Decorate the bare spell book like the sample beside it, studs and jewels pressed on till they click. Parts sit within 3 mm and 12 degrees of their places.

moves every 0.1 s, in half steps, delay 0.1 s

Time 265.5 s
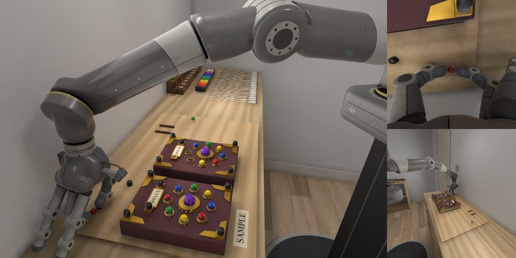C528 R443621368500600500462500408021t500476658i530625657m500521660r470625657e535516379

Rt500505499m500496500
Rm500495500
Rt500505499
Rt500504500m500495500
Rt500503500m500495500
Rt500503500m500495500
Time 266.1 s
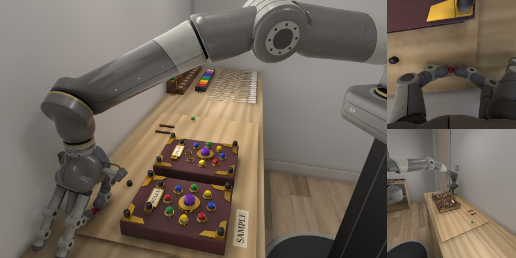C528 R443621368500600500462500408011t500481658i530625657m500515660r470625657e535516379

R502498501t500501498i500498502m500496497r500498502
R501486503i500496504r500496504
R501470503498498499500t500503498m500495497r500495504
R506446507t500504499r500495504
R516428515500502500500m500495499r500498502
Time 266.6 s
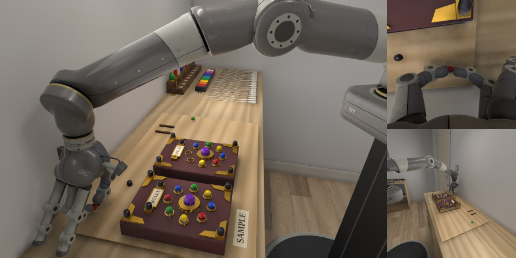C528 R443616369500600499463499407008t500481657i530621661m500513659r470620661e535514380

R531414530500508500500t500505498i500499500m500493498r500496503
R547416544501514498500i500499500m500492497
R555432552501528498500t500506497m500491496r500498502
R558454555501542498500t500507497i500502498m500490495r500497502e540418501
R557470552501550498500e536436497
